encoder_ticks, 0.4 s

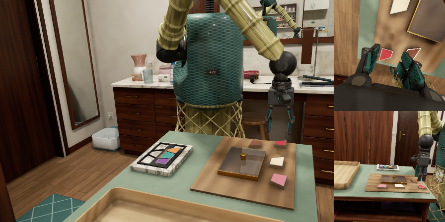R joints 132 -11 41 102 -37 -39 89, 608 222 91, 0 0 -100, -38 -92 0, 57. Torso joints 604. Base. Camera 1571 -104 464, -95 -8 -29, -6 100 -7
3553,1923,2518,3213,1632,1605,3060,57,604,0,0,2048

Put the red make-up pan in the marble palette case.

3540,1910,2511,3210,1625,1624,3068,57,605,0,0,2048
